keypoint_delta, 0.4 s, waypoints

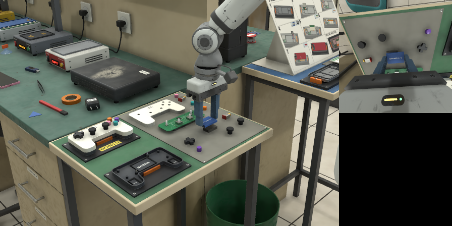R 88 530 1042, 0 100 0, -74 0 -67, 49. Camera 569, -1 44 90, 100 3 0

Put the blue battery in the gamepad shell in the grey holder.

R395484387494501494506501506
